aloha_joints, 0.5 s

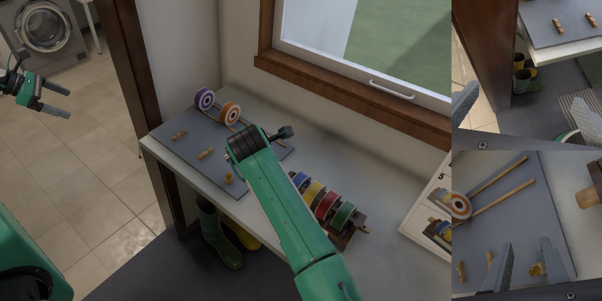R joints 71 47 -71 113 -121 67 84, 637 -142 134, 53 32 -79, -16 -87 -47, 33. L joints -17 53 41 138 -99 81 -4, 428 397 185, 63 -36 -68, -50 -87 0, 110. Torso joints 647. Camera 168 -473 741, 52 47 -71, 64 -76 -3
[-0.293, 0.932, 0.716, 2.406, -1.725, 1.416, -0.073, 1.00, 1.245, 0.817, -1.242, 1.979, -2.108, 1.173, 1.461, 0.30, 0.647]

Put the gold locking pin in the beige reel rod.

[-0.293, 0.933, 0.715, 2.406, -1.725, 1.416, -0.073, 1.00, 1.258, 0.821, -1.290, 2.023, -2.145, 1.100, 1.156, 0.30, 0.647]
